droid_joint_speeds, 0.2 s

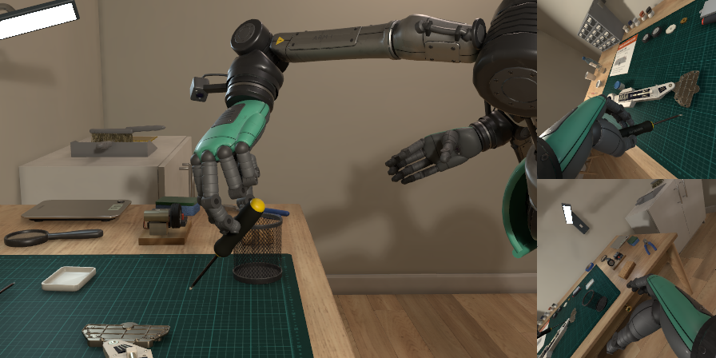R joints 82 37 -37 144 -127 75 -56, 467 51 912, 0 95 -32, 97 -8 -23, 96, tips 15 -12 123, 21 106 124, 4 106 125, -13 107 122, -28 104 102. L joints 38 133 -11 97 98 -103 87, 415 564 908, -24 -7 -97, 14 -99 4, 16, tips 16 -29 125, 24 -59 126, 7 -62 126, -10 -42 60, -22 -40 54. Torso joints 27. Camera -75 1028 1080, 67 -72 -18, -73 -69 0

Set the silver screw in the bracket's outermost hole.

[-0.01, 0.00, 0.00, 0.00, 0.00, -0.01, 0.00, 0.00, 0.000, 0.000, 0.000, 0.000, 0.000, 0.000, 0.000, 0.000, 0.000, 0.000, 0.000, 0.000, 0.000, 0.000, 0.000, -0.57, 0.08, 0.34, -0.15, -0.65, 0.18, -0.61, 0.98, 0.000, 0.000, 0.000, 0.000, 0.000, 0.000, 0.000, 0.000, 0.000, 0.000, 0.000, 0.000, 0.000, 0.000, 0.000, 0.001]
